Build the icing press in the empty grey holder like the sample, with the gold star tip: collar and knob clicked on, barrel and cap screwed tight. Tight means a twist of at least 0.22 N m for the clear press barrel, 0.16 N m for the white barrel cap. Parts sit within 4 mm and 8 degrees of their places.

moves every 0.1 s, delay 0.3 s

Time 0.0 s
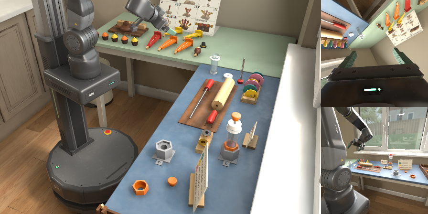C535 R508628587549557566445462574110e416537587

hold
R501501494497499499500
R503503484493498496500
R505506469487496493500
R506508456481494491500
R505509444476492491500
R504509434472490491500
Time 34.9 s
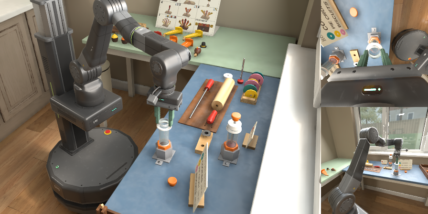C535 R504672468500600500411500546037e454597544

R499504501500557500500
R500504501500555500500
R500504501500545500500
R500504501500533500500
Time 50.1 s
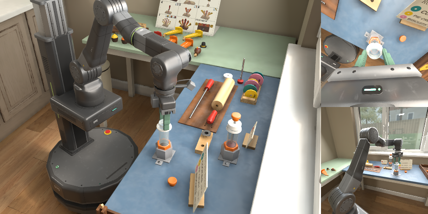C535 R504673468500600500533500405046e454597544

R500499501500444500500
R499499501500448500500
R499499501500466500500
R500500500500486500500
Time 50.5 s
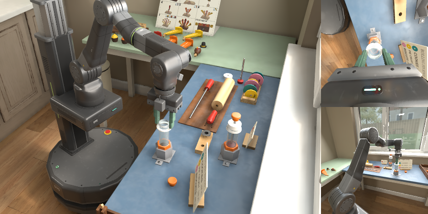C535 R504674468500600500592500461046e454597544

R500500500500498500500
R500500501500503500493
R500502501500509500500
R500503501500518500500
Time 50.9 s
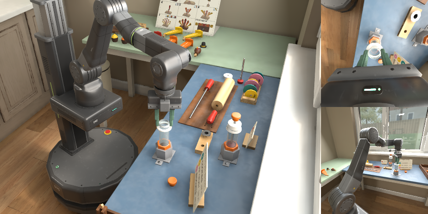C535 R504673468500600500600500501037e454597544

R500504500500534500500
R500504500500549500500
R499504501500557500500
R500504501500558500500
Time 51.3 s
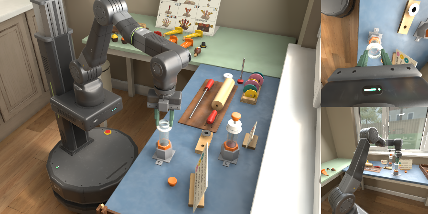C535 R504673468500600500598500481037e454597544

R500504501500558500500
R500504501500558500500
R499504501500558500500
R499504501500558500500
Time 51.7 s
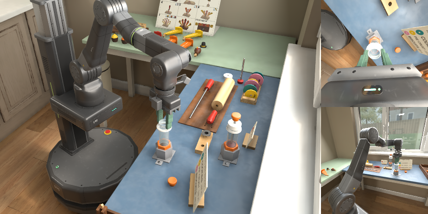C535 R504674468500600500555500416037e454597544

R499504501500558500500
R499504501500558500500
R500504501500558500500
R500504501500558500500
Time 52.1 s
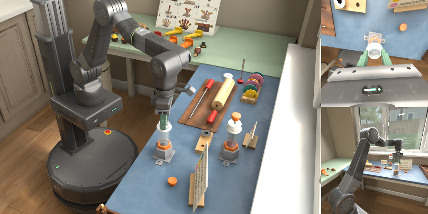C535 R504674468500600500475500403037e454597544

R500504501499558500500
R499504501500558500500
R499504501500558500500
R500504501500559501500
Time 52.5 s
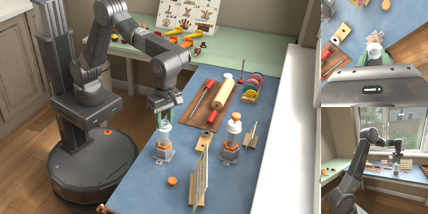C535 R504674468500600500411500454037e454597544

R500504501500559500500
R500504501500558500500
R500504501500558500500
R500504501500558500500
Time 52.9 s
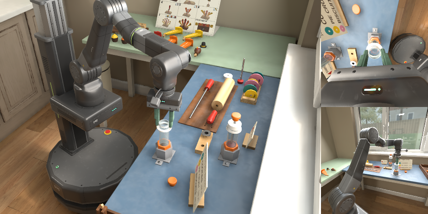C535 R504674468500600500407500536037e454597544

R500504501500558500504
R500504501500558500500
R500504501500557500500
R500504501500552500500
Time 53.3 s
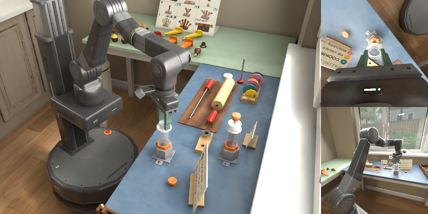C535 R504674468500600500464500593037e454597544

R500504501500533500500
R500503501500514500500
hold
hold
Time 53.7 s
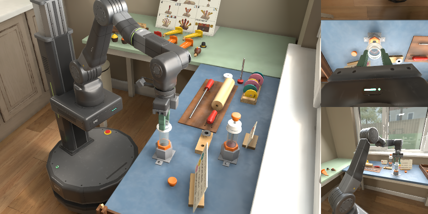C535 R504674468500600500537500593037e454597544

hold
hold
R499502501500513500500
R499502501500522500500
R499502501500518500500
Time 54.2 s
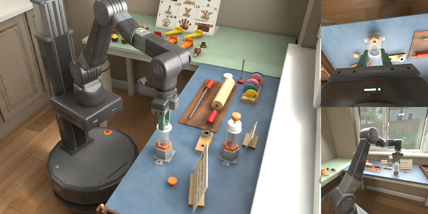C535 R504674468500600500541500591037e455597544

hold
hold
R499500501500501500510
R499499501500501500509
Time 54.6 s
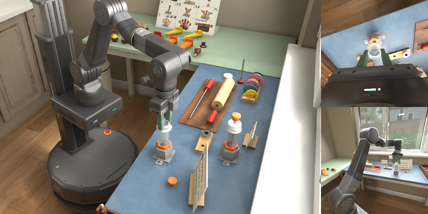C535 R504675468500600500558500582037e454597544

R499499501500499500500
R499499501500497500500
R500498501500491500500
R500497501500483500500
R500498501500468500500
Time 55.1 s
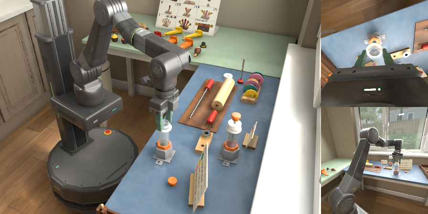C535 R504675468500600500557500582047e454597544

R499499501500454500500
R499499501500448500500
R499499501500447500500
R499500501500447500500
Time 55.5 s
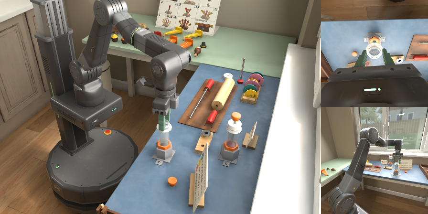C535 R504674468500600500525500597046e454597544

R500500501500449500485
R500499500500457500500
R500499500500468500500
R499499501500481500500
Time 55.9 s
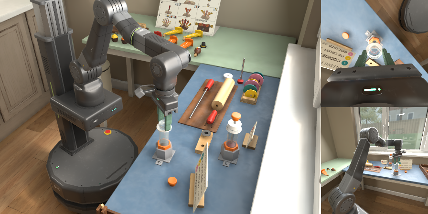C535 R504674468500600500450500586046e454597544

R499499501500492500500
R499499501500499500500
R500500501500503500500
R500502501500509500500
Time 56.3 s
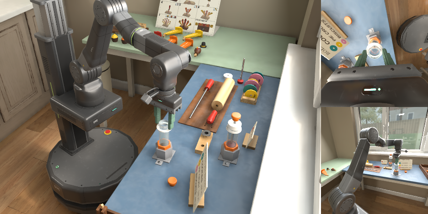C535 R504674468500600500420500560046e454597544

R500503501500518500500
R500504501500535500500
R499504500500550500490
R499503500500558500500
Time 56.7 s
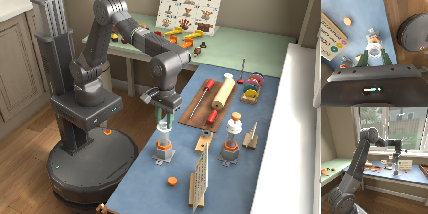C535 R504674468500600500424500566037e454597544

R499502501500559500500
R500502501500558500500
R500501501500555500500
R499501501500536500500
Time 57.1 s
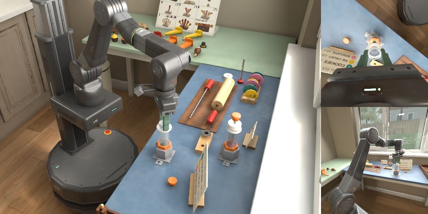C535 R504675468500600500483500599038e455597544

hold
hold
R499500501500502500500
hold
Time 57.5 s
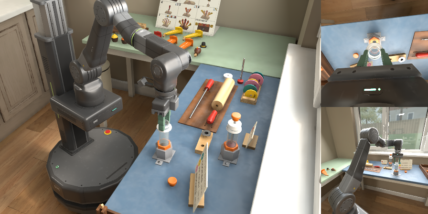C535 R504675468500600500542500591037e455597544

R499500501500504500500
R500500501500512500500
R500500501500520500500
R500500501500517500500
hold
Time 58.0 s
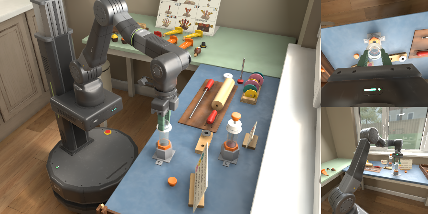C535 R504675468500600500545500589037e455597544

R499500501
hold
R499500501500502500515
hold
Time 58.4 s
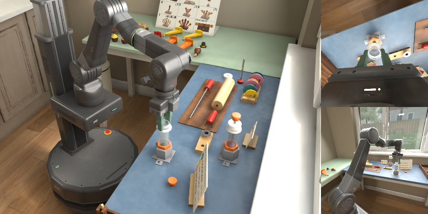C535 R504675468500600500559500581037e455597544

hold
hold
hold
hold
R501486501499494499500
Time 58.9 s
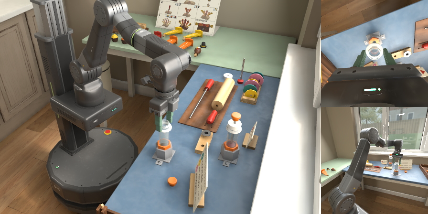C535 R504675468500600500560500580052e455597544

R504473502498486498488
R513463507496475498500
R525462512496466498500
R537466518495460497500
R544475523495458497500
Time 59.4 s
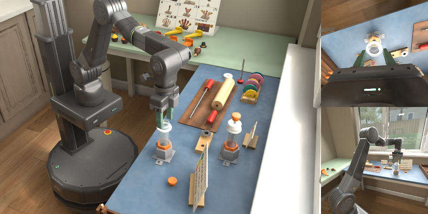C535 R505670468501600499552500585052e454596545

R548482528494457498500
R551487532494457498500
R552491536493457498500
R551493539493458498500
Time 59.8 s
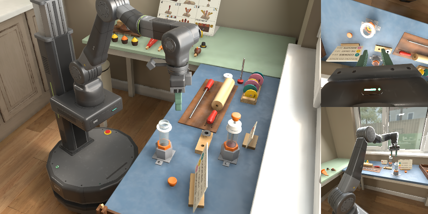C535 R519656475507600494500506600040e457595550

R550496542493459498500
R548498544493461498500
R546500546493462498500
R544501548493463498500
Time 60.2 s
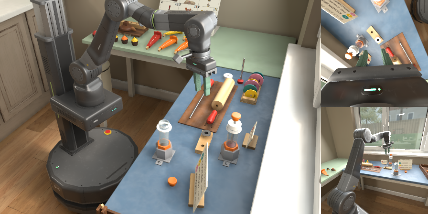C535 R542652489514599490441516579040e464597557

R542502549493463498500
R540502551493464498500
R537503552492465498500
R535503553492466498500
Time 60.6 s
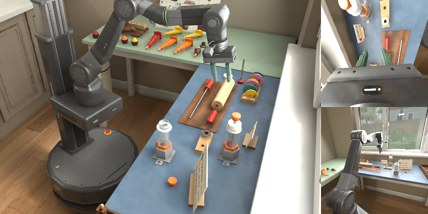C535 R562652509521597490409524533040e471599564

R532503553492467497500
R530504553493468497500
R526504553492469497500
R524505553492469497500
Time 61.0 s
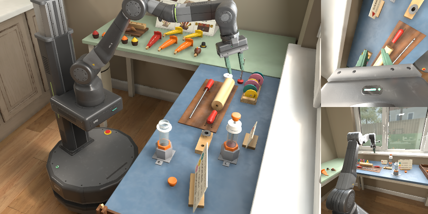C535 R579653531528596492406526480040e478601573

R521505553492470497500
R520505552492471497500
R518505552492472496500
R515506551492472496500
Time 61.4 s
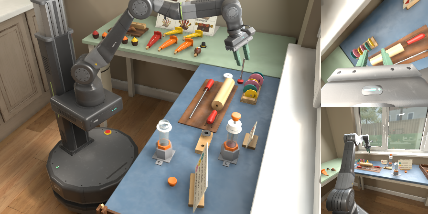C535 R591656553535594495426524437040e482604582

R513508549492473496500
R511509548492473496500
R509511546491474496500
R507513541491475495500
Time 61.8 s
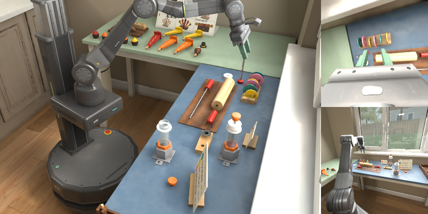C535 R600659576540592500460517410040e485606591

R505516530493480496500
R502515517495485497500
R500510508497492498500
hold
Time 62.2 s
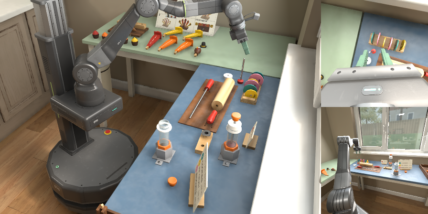C535 R604664595545589504498506400040e486607598

hold
hold
hold
hold
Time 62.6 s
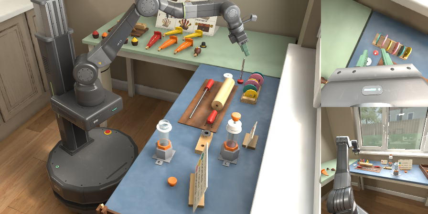C535 R605668600547588506512500401040e486608600

R498498499
hold
R498498499
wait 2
R499510499
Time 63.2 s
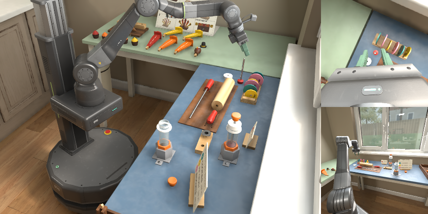C535 R605668600547588506512500401040e486607600

R499521499
R499527500
R498525500500499500460
R498516500
R499507500
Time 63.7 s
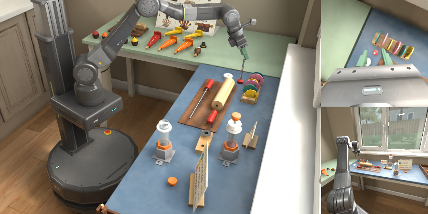C535 R605674599546588506512500401040e486608600

R499501500
hold
hold
hold
